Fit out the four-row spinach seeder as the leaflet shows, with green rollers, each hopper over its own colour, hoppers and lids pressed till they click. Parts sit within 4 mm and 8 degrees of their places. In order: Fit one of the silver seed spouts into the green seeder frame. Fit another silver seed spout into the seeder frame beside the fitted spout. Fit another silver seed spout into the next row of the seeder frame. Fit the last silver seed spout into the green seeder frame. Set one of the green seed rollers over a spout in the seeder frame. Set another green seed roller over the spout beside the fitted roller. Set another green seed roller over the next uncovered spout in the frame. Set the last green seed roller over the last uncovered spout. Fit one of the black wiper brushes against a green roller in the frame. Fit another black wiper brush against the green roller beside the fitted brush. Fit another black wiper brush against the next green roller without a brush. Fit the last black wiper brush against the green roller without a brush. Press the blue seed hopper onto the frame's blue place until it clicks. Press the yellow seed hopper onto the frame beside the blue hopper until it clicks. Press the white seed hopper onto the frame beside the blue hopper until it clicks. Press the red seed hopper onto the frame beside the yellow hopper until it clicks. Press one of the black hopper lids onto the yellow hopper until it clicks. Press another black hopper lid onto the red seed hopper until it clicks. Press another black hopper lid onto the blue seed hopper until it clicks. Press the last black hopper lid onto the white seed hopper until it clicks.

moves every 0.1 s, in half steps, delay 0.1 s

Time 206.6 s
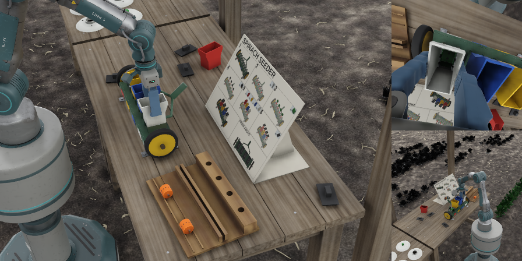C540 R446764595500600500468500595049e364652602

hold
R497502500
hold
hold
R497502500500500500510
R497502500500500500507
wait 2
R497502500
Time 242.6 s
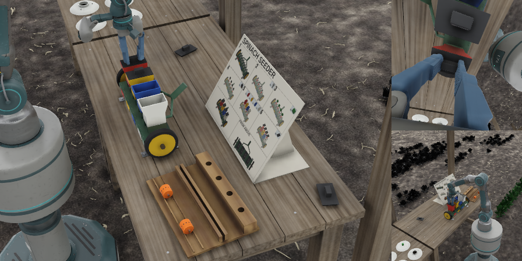C540 R425753645500600500405500469030e347648612

R497526500
R497530500
R497532500
hold
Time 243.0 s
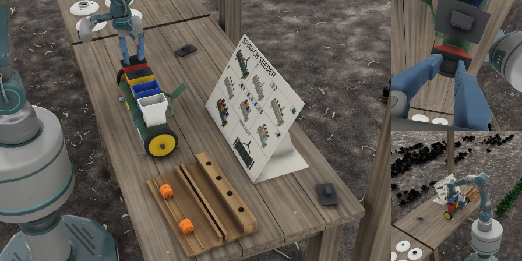C540 R425753645501600500405500469031e347648612

hold
R497514500500500500500
R497500500
R497496500
R497494500
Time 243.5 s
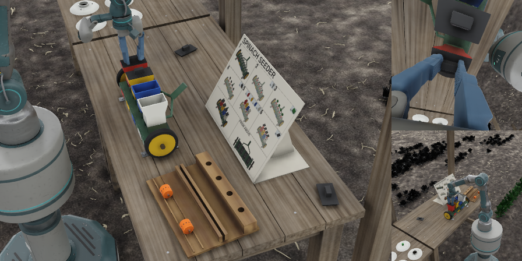C540 R425753645500600500405500469030e346648612

hold
hold
R497498500
R497500500
R497502500
hold
hold
R497502500500500500513
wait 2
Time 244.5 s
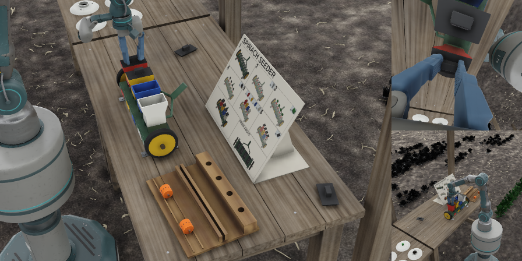C540 R425753645500600500405500469030e346648612

hold
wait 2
R494494499
R490482497
R490458497
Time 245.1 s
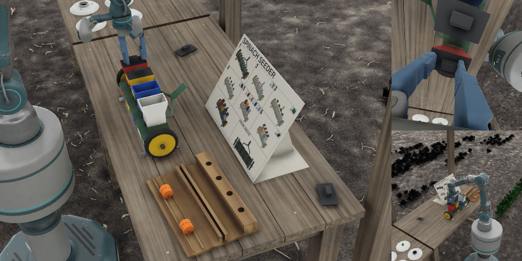C540 R425753645500600500405500469044e346648612

R498442504
R515448531500496500500
R533470563500492500500
R542502583500490500500
